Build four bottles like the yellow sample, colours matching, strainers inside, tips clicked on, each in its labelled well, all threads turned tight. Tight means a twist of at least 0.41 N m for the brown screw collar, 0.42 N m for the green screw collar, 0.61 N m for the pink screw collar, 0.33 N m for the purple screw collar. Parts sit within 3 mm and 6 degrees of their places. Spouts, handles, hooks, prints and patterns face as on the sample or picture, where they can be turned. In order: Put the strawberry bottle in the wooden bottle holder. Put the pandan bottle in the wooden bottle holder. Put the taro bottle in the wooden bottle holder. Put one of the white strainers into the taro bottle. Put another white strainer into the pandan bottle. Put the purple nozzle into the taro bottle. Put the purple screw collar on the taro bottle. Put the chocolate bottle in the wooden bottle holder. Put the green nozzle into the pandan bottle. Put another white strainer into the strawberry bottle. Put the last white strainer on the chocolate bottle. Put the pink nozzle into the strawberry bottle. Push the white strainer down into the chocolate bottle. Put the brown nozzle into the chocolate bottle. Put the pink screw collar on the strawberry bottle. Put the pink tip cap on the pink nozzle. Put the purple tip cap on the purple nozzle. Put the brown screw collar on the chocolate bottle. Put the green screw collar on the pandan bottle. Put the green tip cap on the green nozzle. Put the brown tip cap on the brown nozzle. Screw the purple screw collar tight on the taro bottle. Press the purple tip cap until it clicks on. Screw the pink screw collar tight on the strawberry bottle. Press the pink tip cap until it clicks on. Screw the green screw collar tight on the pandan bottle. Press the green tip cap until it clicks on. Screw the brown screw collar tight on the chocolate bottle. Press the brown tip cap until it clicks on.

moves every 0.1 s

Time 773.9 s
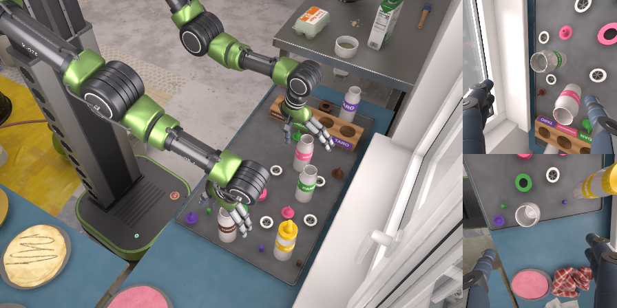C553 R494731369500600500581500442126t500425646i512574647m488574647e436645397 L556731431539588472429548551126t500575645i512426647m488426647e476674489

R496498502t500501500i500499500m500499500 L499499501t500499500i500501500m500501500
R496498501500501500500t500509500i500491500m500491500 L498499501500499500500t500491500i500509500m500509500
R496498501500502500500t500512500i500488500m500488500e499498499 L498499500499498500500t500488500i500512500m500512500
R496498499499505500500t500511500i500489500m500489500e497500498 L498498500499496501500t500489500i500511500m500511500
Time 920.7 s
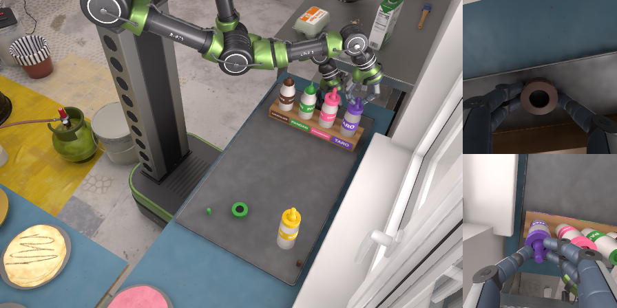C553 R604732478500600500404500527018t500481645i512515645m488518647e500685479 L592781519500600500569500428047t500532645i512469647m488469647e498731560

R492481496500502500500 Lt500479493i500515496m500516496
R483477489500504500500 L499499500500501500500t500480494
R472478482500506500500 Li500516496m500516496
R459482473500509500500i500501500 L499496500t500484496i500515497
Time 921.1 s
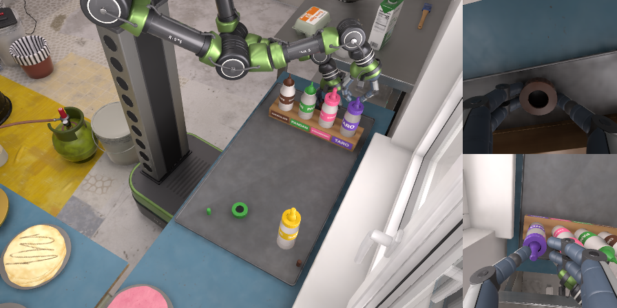C553 R600726476500600500405500531024t500479645i512519646m488520647e498689478 L592781519500600500569500427044t500530644i512469646m488469646e498731560

R448489466500512500500 L499493500t500485496i500514497m500515497
R440494460500514501500 L497484499m500514497
R437497457500515501500 L495474499500501500500t500486497i500513497
R436498457500515501500 L490459498500502500500
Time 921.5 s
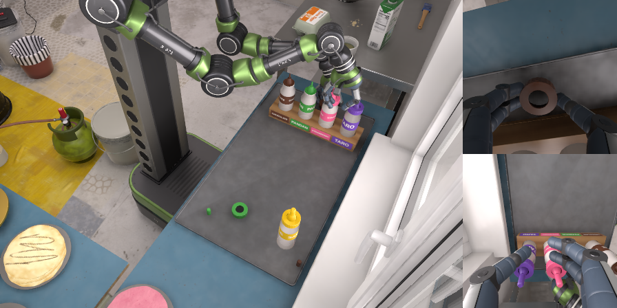C553 R580723462500600501411500545024t500479645i512520646m488520647e488702474 L591776519500600500568500427044t500530645i512469646m488469646e498731560

R435498457500515501500 L485448498500503500500m500513497
R435498457499515501500 L479439497500504500500
R435498457499515501500 L474434497500506500500t500486497i500512498
R435498456499515501500 L470431496500507500500
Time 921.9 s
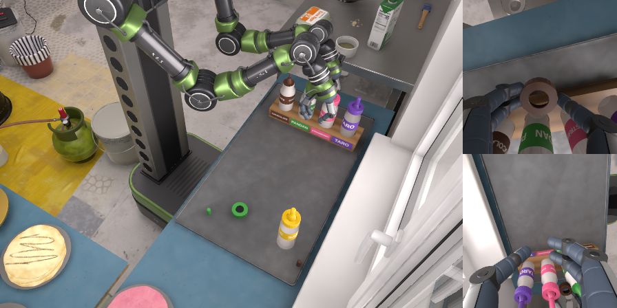C553 R560723449500600500420500559024t500479645i512520646m488520647e475713469 L585757518501600500564500424044t500530645i512469646m488469646e497731560

R435498456500515501500 L467431495500508501500
R435498456500515501500 L462434494500508501500
R435499457500515501500 L457439494500510501500
R436499457500515500500 L450447493500511501500
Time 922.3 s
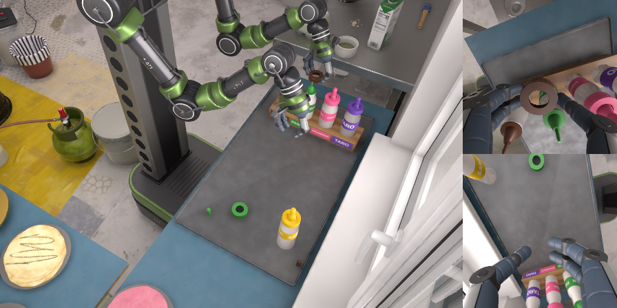C553 R542722437500600500429500570024t500479645i512520646m488520647e464720465 L575739516500600500558499419044t500531645i512469647m488469646e498731559

R436498457500515500500 L445455492500513501500
R436498457500515500500 L444469492501513501500t500487497i500511497m500512497
R436498457499515501500 L447481493501512501500
R436498458499515501500 L458493494500509500500
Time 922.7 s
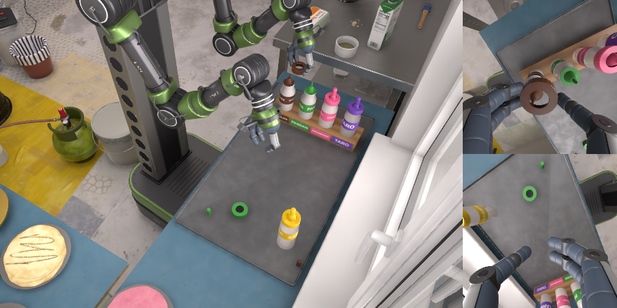C553 R519722421501600500443500582024t500479645i512520646m488520647e453725462 L556726513500600500545500411044t500531645i512470646m488470646e495731559

R436498458499515501500 L471500496500507500500
R436498458500515501500 L483502498
R436498458500515501500 L492502499500502501500
R437498458500515501500
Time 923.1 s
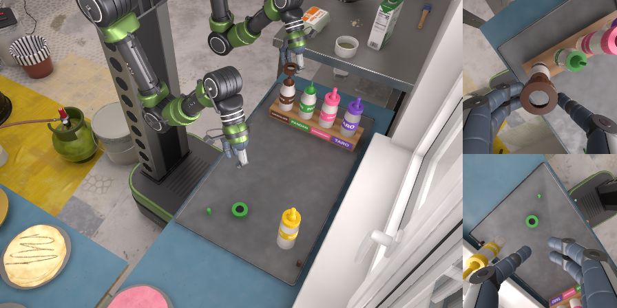C553 R499721407500600500458500591024t500479645i512520646m488520647e444727459 L550727513500600500541500409044t500531645i512470646m488470646e491732561

R438498458499514501500 L499500500
R442499462499513501500
R449499467499511500500
R461499476500509500500
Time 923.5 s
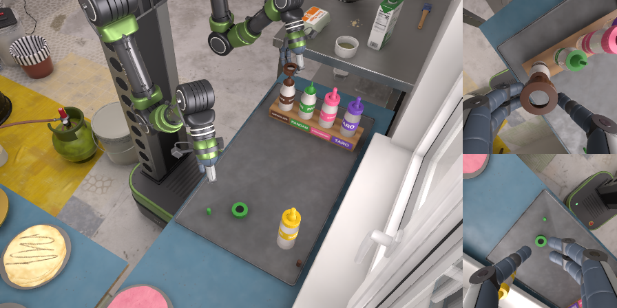C553 R481721395500600500471500596024t500479645i512520646m488520647e437728456 L550727512500600500541500409044t500531645i512470646m488470646e491732561

R474499484500506500500
R486499492
hold
hold
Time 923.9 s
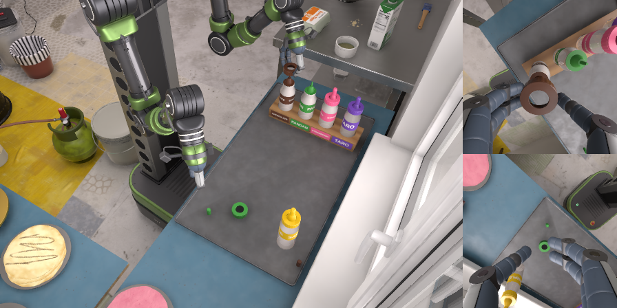C553 R476721392500600500475500597024t500479645i512520646m488520647e435728455 L550727512500600500541500409044t500531645i512470646m488470646e491732561

hold
R499499501
hold
hold
R500499501
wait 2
L499501501
L499503501500500501500
L500506501
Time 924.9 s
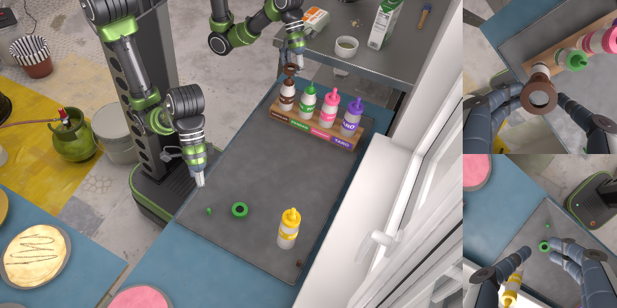C553 R476721392500600500475500597024t500479645i512520646m488520647e435728455 L550727513500600500541500409044t500531645i512470646m488470646e491732561

L500509501499500502500
L500514501499500502500
L500520501
L500525501
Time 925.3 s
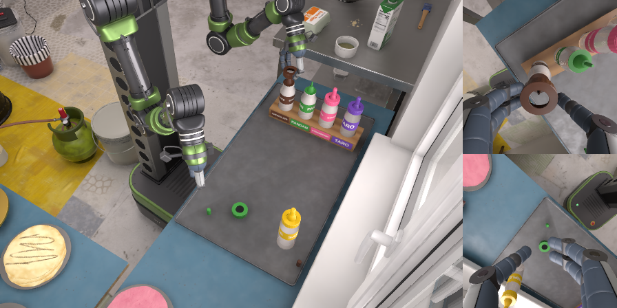C553 R476721392500600500475500597024t500479645i512520646m488520647e435728455 L551731513497600500541501409044t500531645i512470646m488470646e489732562

L499528501
L499526501
L499523501
L499515501
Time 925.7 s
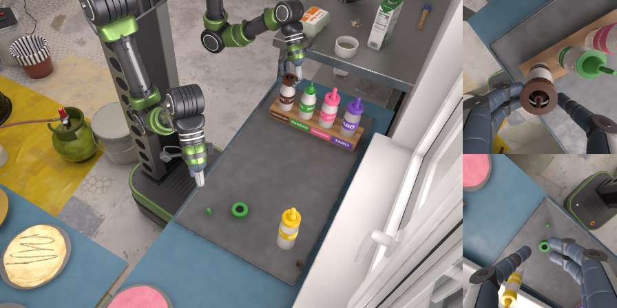C553 R476721392500600500475500597024t500479645i512520646m488520647e435728455 L551740513497600499541501409044t500531645i512470646m488470646e483732566

L500510501t500489498i500509498m500509498
Lt500496500i500503500m500503500
Lt500501500i500499501m500499500
Lt500502500i500498500m500498500
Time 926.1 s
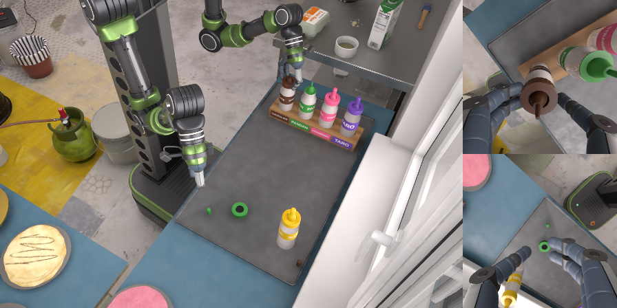C553 R476721392500600500475500597024t500479645i512520646m488520647e435728455 L551742513497600499541501409047t500532645i512468646m488468647e482732566

L499500501t500503500i500497500m500497500
L499498501500501500500t500504500i500496500m500496500
L499493501t500505500i500496500m500496500
L499483500
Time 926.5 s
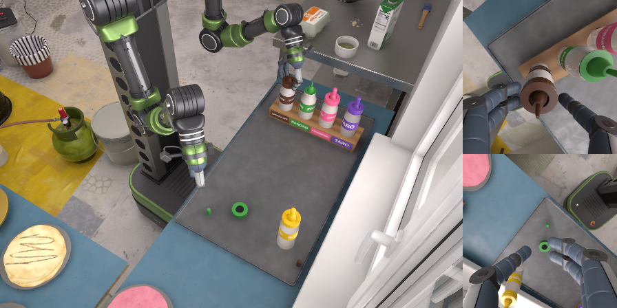C553 R476721392500600500475500597024t500479645i512520646m488520647e435728455 L551742513497600500540501408054t500536645i512465646m488465646e482732566

L498473497t500504500i500496500m500496500
L494465489500502500500
L490463478500504500500
L484473464500507500500
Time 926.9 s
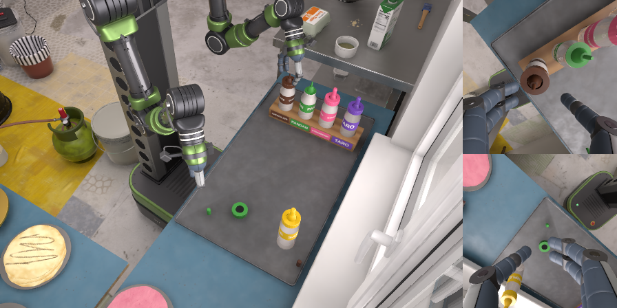C553 R476721392500600500475500597024t500479645i512520646m488520647e435728455 L549731508497600500538501407061t500539645i512462646m488462646e488732562

L479486452500509500500
L475503443500510500500
L473515438500511500500
L472523435499512500500
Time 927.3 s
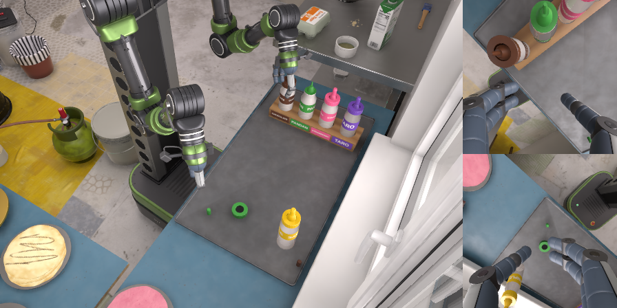C553 R476721392500600500475500597024t500479645i512520646m488520647e435728455 L541732490497600501527502404061t500539645i512461646m488461646e493731556

L472526435499512499500
L472527435499512499500
L472527435499512499500
L473527435499512500500
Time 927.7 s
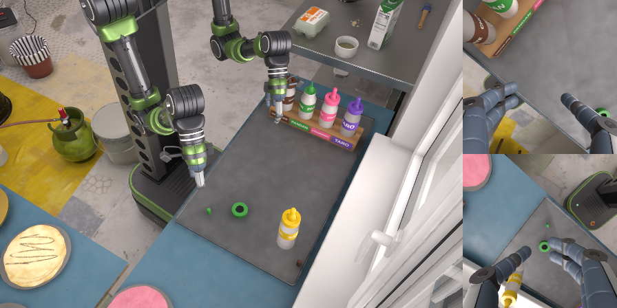C553 R476721392500600500475500597024t500479645i512520646m488520647e435728455 L533740469499600501514502401061t500539645i512461646m488461646e493730550

L473527435499512500500
L473528435499512500500
L472528435498512499500
L473528435498511499500
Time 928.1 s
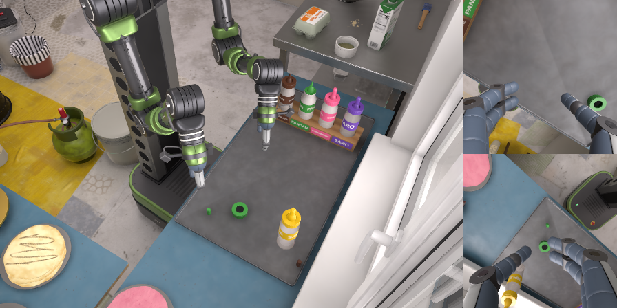C553 R476721392500600500475500597024t500479645i512520646m488520647e435728455 L525748451499600502502502400061t500539645i512461646m488461646e494728540

L473527436498511499500
L473527436499511500500
L473527436499512500500
L473527435499512500500
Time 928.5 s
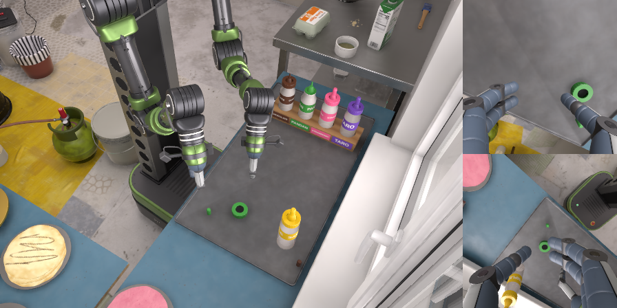C553 R476721392500600500475500597024t500479645i512520646m488520647e435728455 L515758427500600501488501401061t500539645i512461646m488461646e495723527

L474527436498512500500
L475525440498511500500
L479522447498510499500
L484516459498507499500
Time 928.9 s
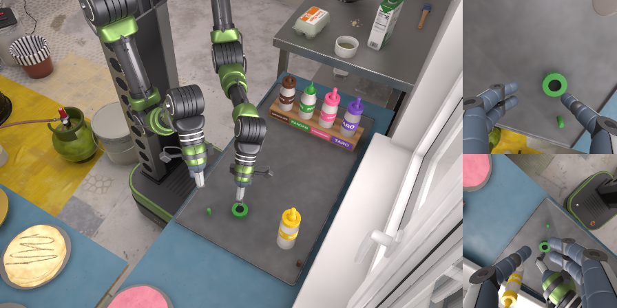C553 R476721392500600500475500597024t500479645i512520646m488520647e435728455 L507766407500600501476501403061t500539645i512461646m488461646e495714511

L489511472499505500500
R500499502 L495506485
hold
hold
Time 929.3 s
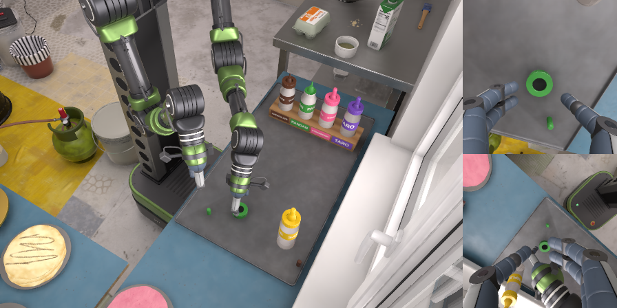C553 R476721392500600500475500597024t500479645i512520646m488520647e435728455 L505769402500600501473501404061t500539645i512461646m488461646e494708504

L500500501499500500500
hold
hold
R500505502t500499500i500501500m500501500 L500503502
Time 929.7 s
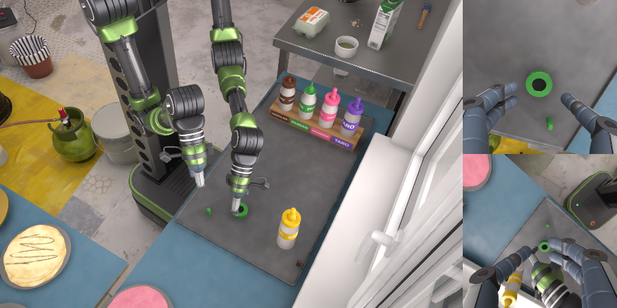C553 R476721392500600500475500597024t500479645i512520646m488520647e435728455 L505769402500600500473500404061t500539645i512461646m488461646e494708504

R500513504 L500507502
R501527507 L500516502
R502540509i500501500 L500522502
R502555511 L500526502
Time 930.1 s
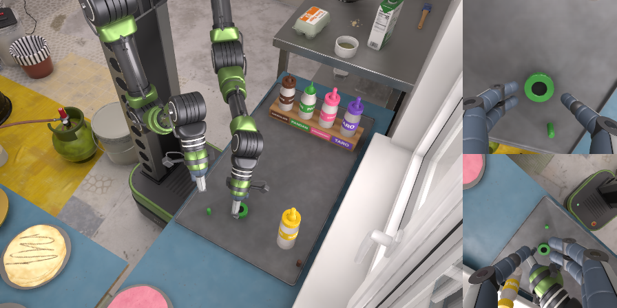C553 R477730393500600500475500597026t500478645i512521646m488521647e432730460 L505774402500600500473500404061t500539645i512461646m488461646e495708504

R502565513 L500525502
R502572514499501500500 L500520502
R503573515 L500513501t500496500i500504500m500504500
R502568514 L500507501499501500500t500495500i500505500m500510500
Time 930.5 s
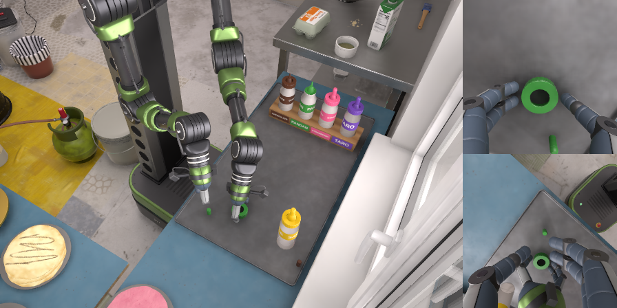C553 R477750397500600500476500597026t500478645i512521646m488521647e422732472 L505780402500600500473500404060t500539645i512462646m488462646e495707503

R502560513 Lm500505500
R501545510 Lt500495500i500505500m500505500
R501531507 Lt500495500i500505500m500504500
R501517504 Lt500495500i500505500
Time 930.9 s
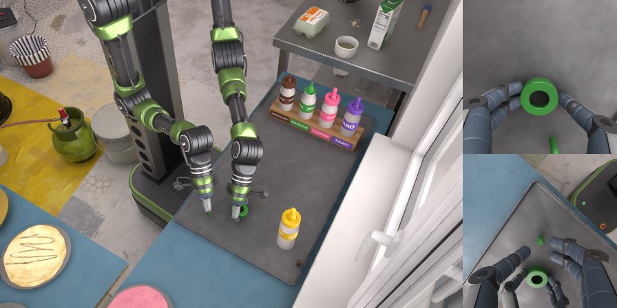C553 R478767400500600500476500597026t500478645i512521646m488521647e417732478 L505781402500600499472499404048t500533645i512468646m488468647e495707502

Li500502500
Lt500488497i500508498m500509498
L499499501500501500500t500480494i500514497m500516496
hold
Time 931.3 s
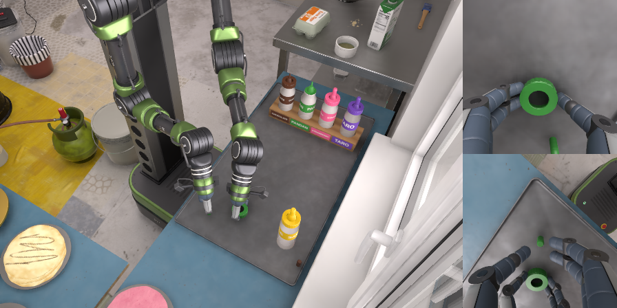C553 R478769400500600500476500597026t500478645i512521646m488521647e416732479 L505781402500600500472500404044t500530645i512469646m488469647e495707502

L499498501i500515497m500517496
L500496501t500484496i500514497m500516496
L500493502t500485496i500513497m500515496
L502486505t500486497m500514497
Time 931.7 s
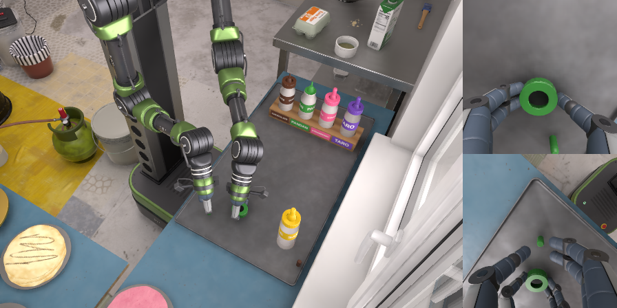C553 R478769400500600500476500597026t500478645i512521646m488521647e416732479 L505780402500600500471500404044t500530645i512469646m488469646e495707502

L505479509500499500500i500512498
L511472518500496500500t500487497
L517468529500494500500i500511498m500513497
L525466541500492500500
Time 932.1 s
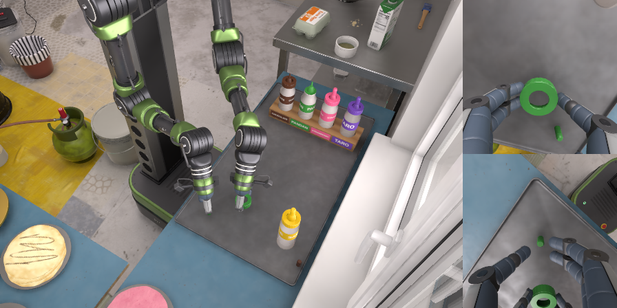C553 R478769400500600500476500597026t500478645i512521646m488521647e416732479 L508773406500600499474499403044t500530645i512470646m488470646e495712508

L530466550500490500500t500487497
L534467556500489500500
L536468559500488500500
L537468560501488500500t500488498i500510498m500512498
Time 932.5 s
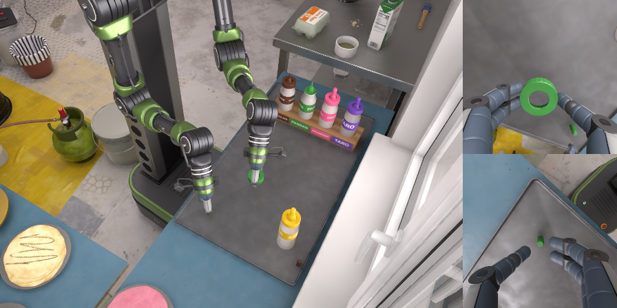C553 R478769400500600500476500597026t500478645i512521646m488521647e416732479 L520761425500600498487498401044t500530645i512470646m488470646e496721522

L537468560501488500500
L537468560501488500500
L537468560501488500500t500488497
L537468560501488500500
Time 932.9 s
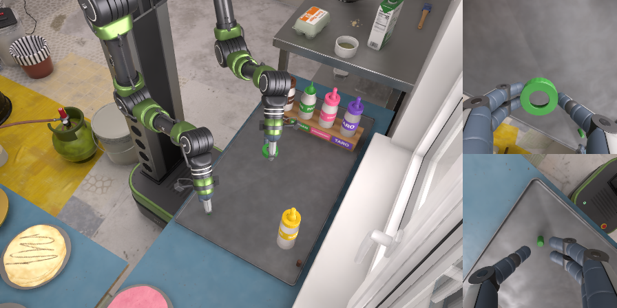C553 R478769400500600500476500597026t500478645i512521646m488521647e416732479 L532751444500600499500499400044t500531645i512470646m488470647e497726534

L537468560501488500500t500489497i500509498m500510497
L537468560501488500500m500510498
L537468559501488500500t500490498i500508499
R499499501 L537468559501488500500t500489498i500509498
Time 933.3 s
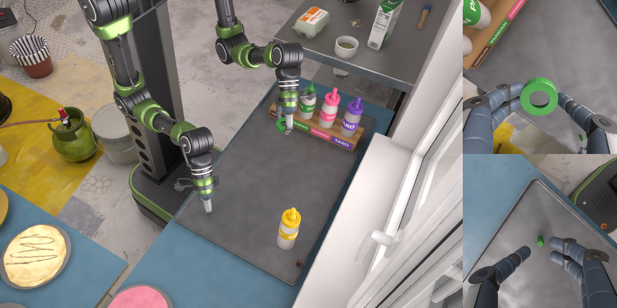C553 R478769400500600500476500597026t500478645i512521646m488521647e416732479 L542742460500600499512499401044t500531645i512470646m488470647e499728542

L537468559501488500500
L537468560501488500500
L537469560501488500500
L537472559500488500500
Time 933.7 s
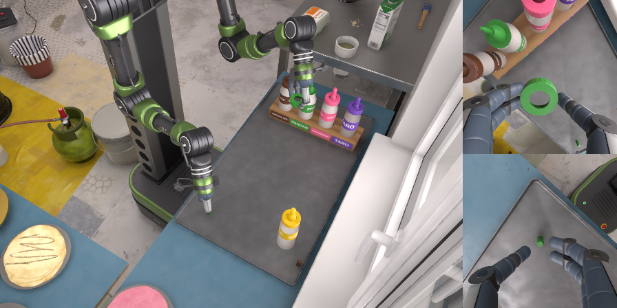C553 R478769400500600500476500597026t500478645i512521646m488521647e416732479 L555731481500600499527499404044t500531645i512470646m488470647e502728547

L537476557500488499500
L533485552501489499500
L528493545501491500500
L521500534501493500500
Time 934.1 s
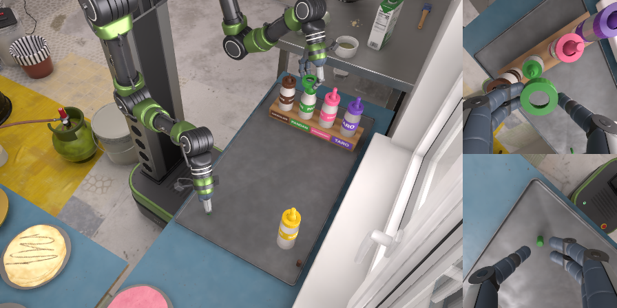C553 R478769400500600500476500597026t500478645i512521646m488521647e416732479 L565726496500600499537499407044t500531645i512470646m488470647e506728550

L514504524
L507505513
hold
hold
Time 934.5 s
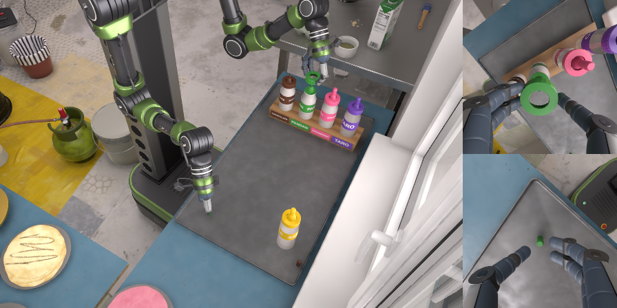C553 R478769400500600500476500597026t500478645i512521646m488521647e416732479 L569728502500600499540499409044t500531645i512470646m488470647e506728552

hold
hold
R499503501 L499501501
R499508500 L499503500
R499515500501499500500 L499508500
